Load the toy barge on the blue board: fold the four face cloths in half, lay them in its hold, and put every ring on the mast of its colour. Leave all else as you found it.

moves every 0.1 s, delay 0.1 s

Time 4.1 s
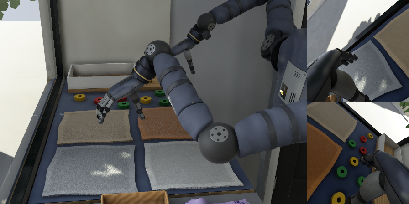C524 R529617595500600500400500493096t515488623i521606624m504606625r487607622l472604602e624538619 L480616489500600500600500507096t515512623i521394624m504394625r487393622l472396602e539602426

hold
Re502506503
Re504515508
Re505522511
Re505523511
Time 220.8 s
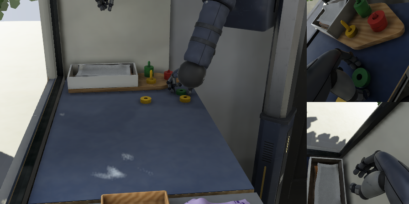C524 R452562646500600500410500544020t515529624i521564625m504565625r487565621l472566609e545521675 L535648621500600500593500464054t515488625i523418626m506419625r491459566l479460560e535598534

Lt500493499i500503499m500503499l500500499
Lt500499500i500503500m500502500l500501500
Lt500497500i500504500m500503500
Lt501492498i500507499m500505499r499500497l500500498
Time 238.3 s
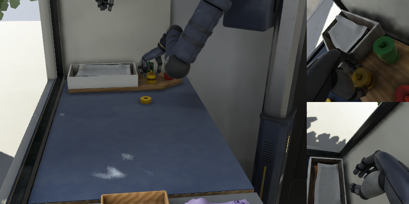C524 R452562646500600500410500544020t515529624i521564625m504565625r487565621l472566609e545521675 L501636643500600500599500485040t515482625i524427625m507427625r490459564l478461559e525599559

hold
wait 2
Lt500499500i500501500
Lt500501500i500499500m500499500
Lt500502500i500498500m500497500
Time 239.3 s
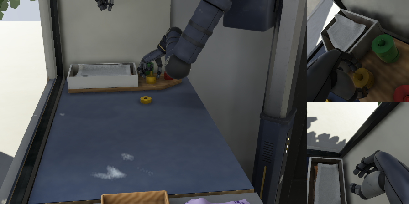C524 R452562646500600500410500544020t515529624i521564625m504565625r487565621l472566609e545521675 L501638643500600500599500485049t515486625i524422625m507422625r490459564l478461559e525600559

hold
Lr500500501
hold
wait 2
L500494500t500503500i500497500m500496501
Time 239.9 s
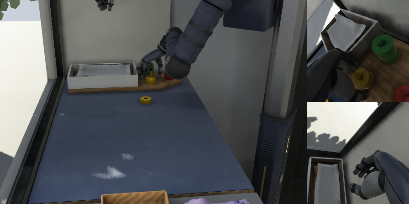C524 R452562646500600500410500544020t515529624i521564625m504565625r487565621l472566609e545521675 L501638643500600500599500485058t515490625i524417625m507417625r490459566l479461560e525600559

L500487500
L500480500
L501477500
L501477499
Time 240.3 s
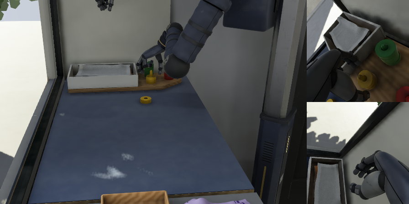C524 R452562646500600500410500544020t515529624i521564625m504565625r487565621l472566609e545521675 L501633643500600500599500485064t515493625i524414625m507414626r490459566l479461560e524599560

L500481497
L499486487
L499491475500501500500e495494476
L499496467500502500500
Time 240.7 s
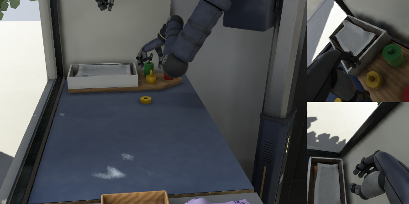C524 R452562646500600500410500544020t515529624i521564625m504565625r487565621l472566609e545521675 L501624640500600500599500485064t515493625i524414625m507413626r490459566l479461560e523598559

L499499465
L499502466
L497504469
L497507471
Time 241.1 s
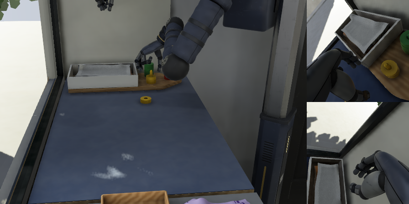C524 R452562646500600500410500544020t515529624i521564625m504565625r487565621l472566609e545521675 L500624625500600500599500484064t515493625i524414625m507413626r490459566l479461560e522595544

L497509471
L497511470
L496511471500501500500e501482467
L497512472
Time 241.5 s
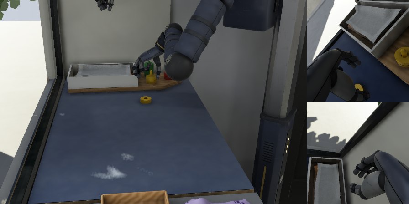C524 R452562646500600500410500544020t515529624i521564625m504565625r487565621l472566609e545521675 L498628614500600500599500484064t515493625i524414625m507413626r490459566l479461560e524590529

L497514473500501500500
L498514477500501500500
L498512481499501500500
L498510486499501500500
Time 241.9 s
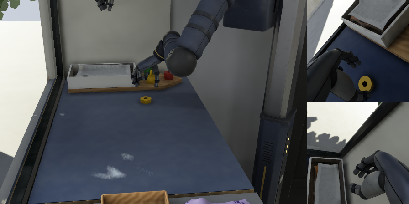C524 R452562646500600500410500544020t515529624i521564625m504565625r487565621l472566609e545521675 L497634602500600500598500482064t515493625i524414625m507413626r490459566l479461560e524583517

L499507490500501500500
L499504495
L500501499
hold
